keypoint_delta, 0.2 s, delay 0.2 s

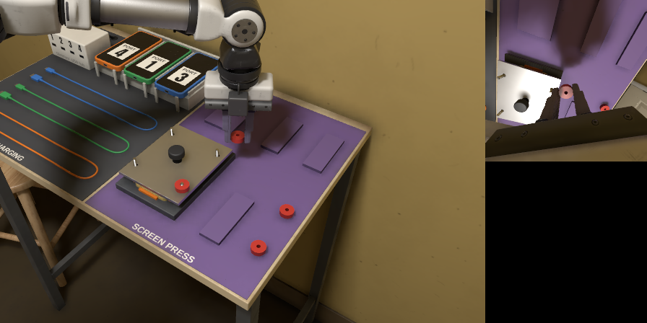R 5 539 633, 0 100 1, 100 0 -2, 25. Base. Camera 1471, 2 69 72, 100 -3 0

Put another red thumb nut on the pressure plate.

R445502527523500470477500527 B500500500
